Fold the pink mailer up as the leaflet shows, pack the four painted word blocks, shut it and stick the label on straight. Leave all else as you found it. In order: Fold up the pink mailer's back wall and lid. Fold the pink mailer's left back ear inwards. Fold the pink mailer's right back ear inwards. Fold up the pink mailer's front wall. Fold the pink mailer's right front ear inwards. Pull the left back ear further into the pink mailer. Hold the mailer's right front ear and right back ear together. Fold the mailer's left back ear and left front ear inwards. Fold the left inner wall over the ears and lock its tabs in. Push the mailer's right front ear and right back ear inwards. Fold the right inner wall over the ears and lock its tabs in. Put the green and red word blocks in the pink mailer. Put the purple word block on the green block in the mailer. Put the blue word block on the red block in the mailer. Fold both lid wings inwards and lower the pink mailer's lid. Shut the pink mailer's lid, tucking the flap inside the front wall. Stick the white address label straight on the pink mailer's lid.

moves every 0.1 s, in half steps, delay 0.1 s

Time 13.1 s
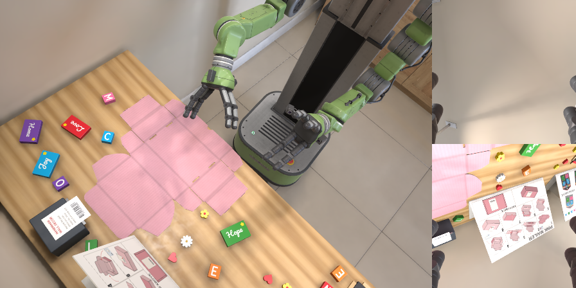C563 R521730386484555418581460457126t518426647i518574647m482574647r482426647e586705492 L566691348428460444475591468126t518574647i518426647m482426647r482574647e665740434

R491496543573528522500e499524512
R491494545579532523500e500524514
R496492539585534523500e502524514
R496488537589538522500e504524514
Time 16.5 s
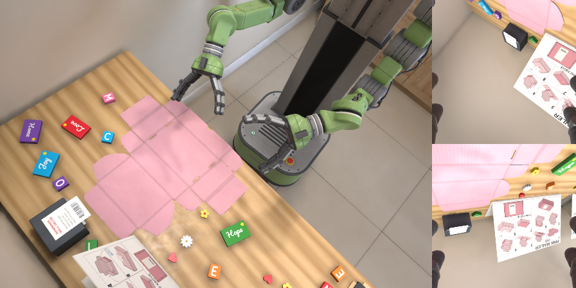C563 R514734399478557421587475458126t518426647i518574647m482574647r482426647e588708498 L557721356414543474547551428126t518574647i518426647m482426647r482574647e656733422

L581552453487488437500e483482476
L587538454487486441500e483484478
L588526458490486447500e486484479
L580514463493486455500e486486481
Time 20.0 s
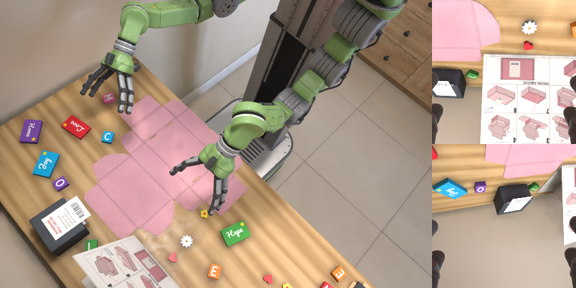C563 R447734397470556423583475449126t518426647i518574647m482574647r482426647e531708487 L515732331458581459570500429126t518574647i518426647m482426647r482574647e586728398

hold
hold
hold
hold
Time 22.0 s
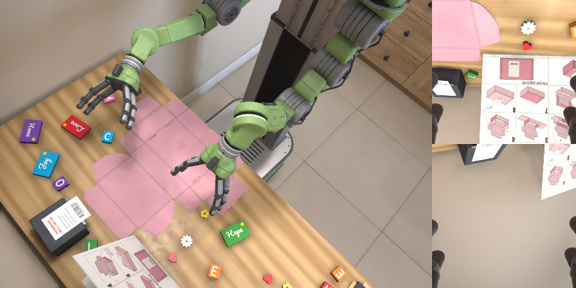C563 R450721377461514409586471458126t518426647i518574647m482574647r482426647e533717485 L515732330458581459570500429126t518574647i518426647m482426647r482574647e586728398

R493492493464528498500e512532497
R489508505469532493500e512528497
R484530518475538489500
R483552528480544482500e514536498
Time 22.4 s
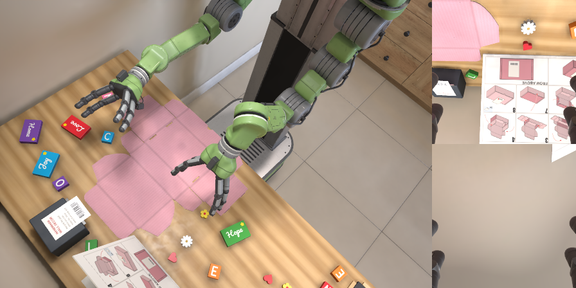C563 R447721376443494418576458450126t518426647i518574647m482574647r482426647e535724484 L515732330458581459570501429126t518574647i518426647m482426647r482574647e586729398

R482568538487546477500e514534498 Le502494502
R473570549497550476500e507530493
R458542557506552479500e496520484
R450530560514552478500e487514473 Le500498500
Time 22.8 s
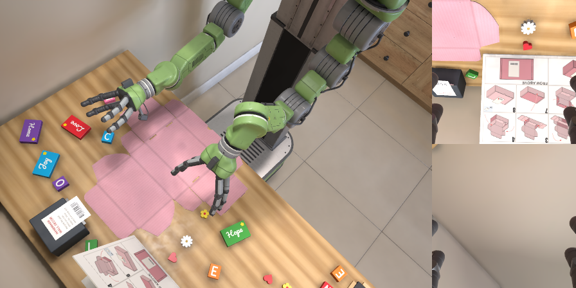C563 R441734385418500442548444432126t518426647i518574647m482574647r482426647e537730483 L515732330458581459570501429126t518574647i518426647m482426647r482574647e586729398

R458528555521548473500e482508468
R475530545529540471500e480504464
R492526535535530468500e480502464 Le500498500
R505508526539520469500e480498462
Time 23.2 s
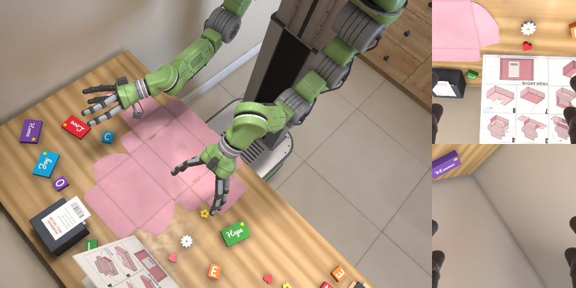C563 R433742396407524472514452413126t518426647i518574647m482574647r482426647e534731477 L515732330458581459570500429126t518574647i518426647m482426647r482574647e586729398

R518498516543510469500
R529498509543500467500
R534492502543492467500
R540492499541486469500
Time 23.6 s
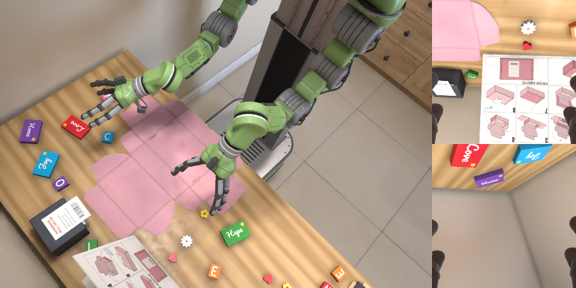C563 R437744399414550487503478402126t518426647i518574647m482574647r482426647e531727471 L515732330458581459570500429126t518574647i518426647m482426647r482574647e586729398

R542486497539480473500
R542484495537476476500
R540482495534474478500
R536482496530474480500
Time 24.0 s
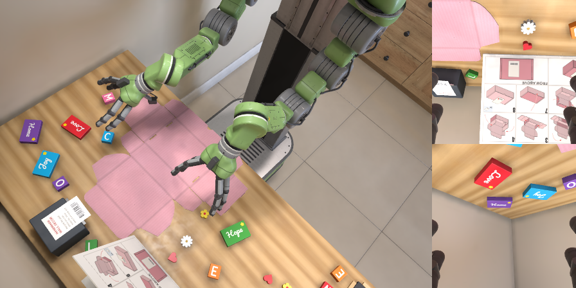C563 R447742398427568491516505401126t518426647i518574647m482574647r482426647e530721468 L515732330458581459570500429126t518574647i518426647m482426647r482574647e586729398

R530482497526476485500
R526480497523478487500
R522484498517480490500
R516486500513484492500
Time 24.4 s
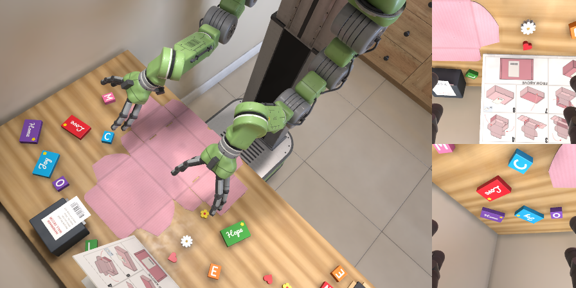C563 R453739397436576493534520408126t518426647i518574647m482574647r482426647e529716466 L515732330458581459570500429126t518574647i518426647m482426647r482574647e586729398

R512490501509488495500
R508494501506492497500
hold
R500498502
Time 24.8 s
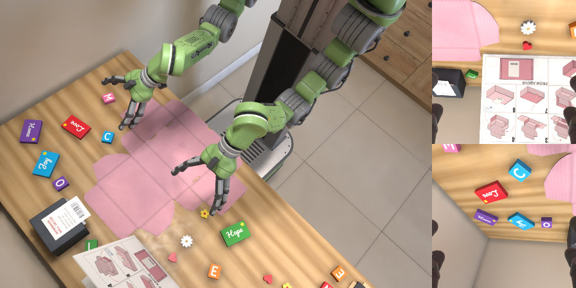C563 R455738397439578492542524413126t518426647i518574647m482574647r482426647e529715466 L515732330458581459570500429126t518574647i518426647m482426647r482574647e586729398

hold
hold
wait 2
R502498504
hold
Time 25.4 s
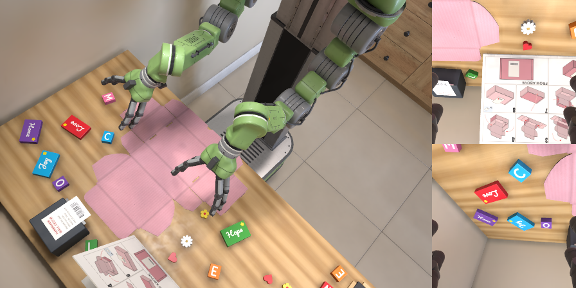C563 R455738397439579492542524413126t518426647i518574647m482574647r482426647e529715466 L515732330458581459570500429126t518574647i518426647m482426647r482574647e586729398

hold
hold
R502508502t500506500i500495500m500495500r500505500e498512496 L500512504498500498500t500494500i500506500m500506500r500494500e496514500
R504518502t500511500i500489500m500489500r500511500 L501526508496500496500t500489500i500511500m500511500r500489500
R504524500t500511500i500489500m500489500r500511500 L501532510495500494500t500489500i500511500m500511500r500489500
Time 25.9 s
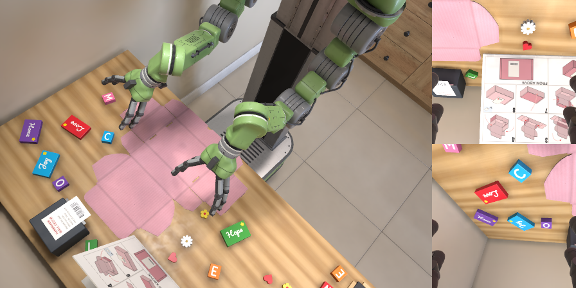C563 R455740397439579492542524413119t518432647i518568647m482568647r482432647e529718466 L516735331459581458570499429119t518568647i518433647m482433647r482567647e586731399

R502522500t500509500i500489500m500489500r500511500 L499528508496500496500t500491500i500511500m500511500r500489500
R504528502t500506500i500489500m500489500r500511500 L501532510496498496500t500494500i500511500m500511500r500489500
R504526502t500505500i500489500m500489500r500511500 L501532510496498496500t500495500i500511500m500511500r500489500
R504524500t500505500i500489500m500489500r500511500 L501532510495500494500t500495500i500511500m500511500r500489500
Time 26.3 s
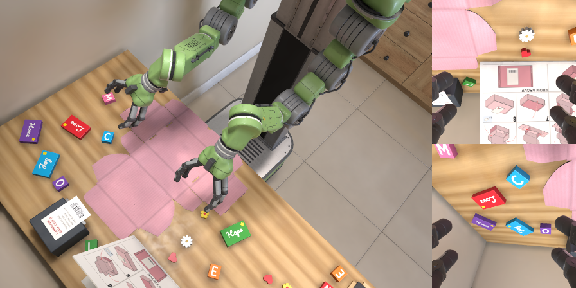C563 R456745397439579492542524413097t518442647i518555647m482555647r482445647e530719466 L515740332462581456570495429097t518558647i518445647m482445647r482555647e587734402

R502524500t500507500i500489500m500489500r500511500 L501530508493500495500t500493500i500511500m500511500r500489500
R504526500t500508500i500489500m500489500r500511500 L501532508t500492500i500511500m500511500r500489500
R504526500t500508500i500489500m500489500r500511500 L501532508496498496500t500492500i500511500m500511500r500489500
R504524500t500508500i500489500m500489500r500511500 L501532508495500494500t500491500i500512500m500512500r500488500
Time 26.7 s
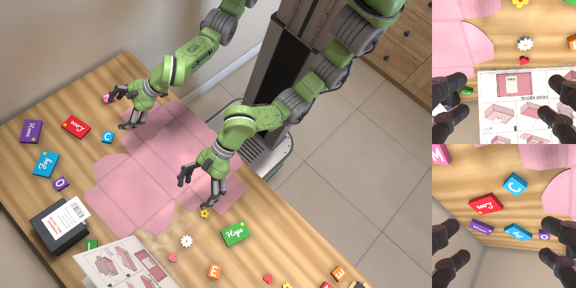C563 R456751396439579492542524413072t518452647i518540647m482540647r482460647e531721467 L515748334465581452571490430072t518548647i518460647m482460647r482540647e589737405

R504524500t500509500i500488500m500488500r500512500 L499532510495500494500t500491500i500512500m500512500r500488500
R504524500t500509500i500488500m500488500r500512500 L499530510496500496500t500491500i500512500m500512500r500488500
R504526500t500511500i500487500m500487500r500513500 L501530510494498497500t500490500i500506500m500506500r500494500
R504526500t500512500i500494500m500494500r500506500 L501532508494498497500t500488500i500505500m500505500r500495500
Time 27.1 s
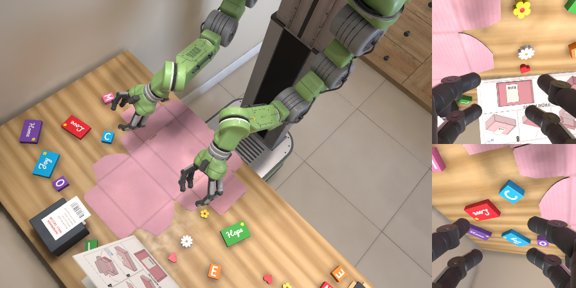C563 R457756396439579492542524413046t518464647i518526647m482526647r482474647e531723468 L515755335468580449570485431047t518536647i518473647m482473647r482527647e591740408

R504524500t500513500i500495500m500495500r500505500 L501532508495500494500t500488500
R502524500t500503499i500497499m500497499r500503499 L501532508495500494500t500494498i500511497m500511497r500489497
R502524500t500506498i500487496m500487496r500513496 L501528508496500496500t500498500i500501500m500501500r500499500
R502514500t500503500i500499500m500499500r500501500 L501518506t500498500i500499500m500499500r500501500
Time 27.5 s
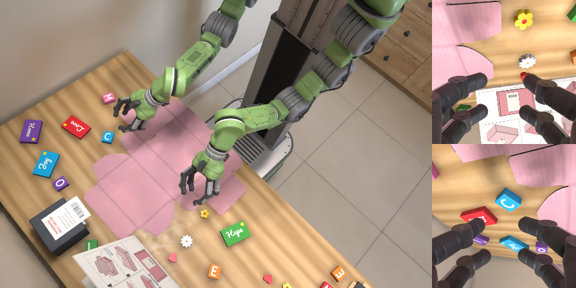C563 R457762396439579493542524413029t518474646i518519646m482519646r482481646e531725468 L515762336471579447570480431030t518526646i518480646m482480646r482520646e592742410

Rt500504501
Rt500501500i500502501m500502501r500498501 L502500502
R502498502t500502500i500502500m500502500r500498500
R500502500r500498500e497510494 L500502498e491512495
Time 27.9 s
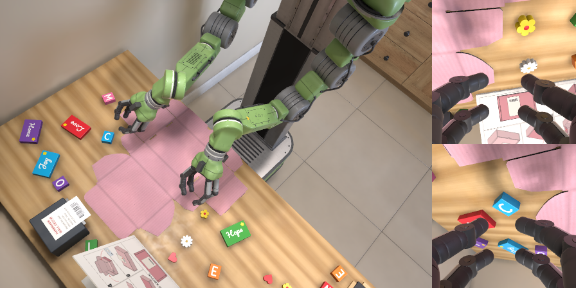C563 R457763395439579492542524413026t518478646i518519646m482519646r482481646e531725468 L515763336471579447570480431031t518524647i518476646m482476646r482524646e593742411

R488522485m500502500 L486522485
R474544469 L473544473500498498500
R467554459 L464554464
R469560461 L466560466498500500500
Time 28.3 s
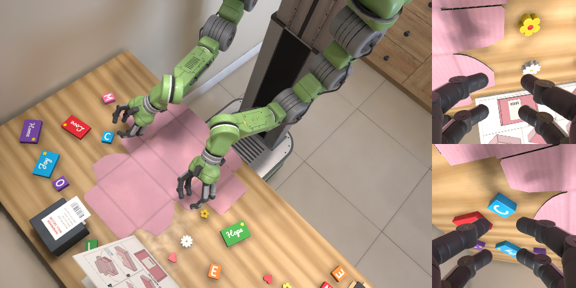C563 R453770390439579493542524412026t518479647i518520646m482521646r482479646e528726462 L510771331472580446570479432031t518524647i518476646m482476646r482524646e588743407

R477560472 L477558474
R488558485 L486556485
R497544494 L496542496
R504528502 L503528506
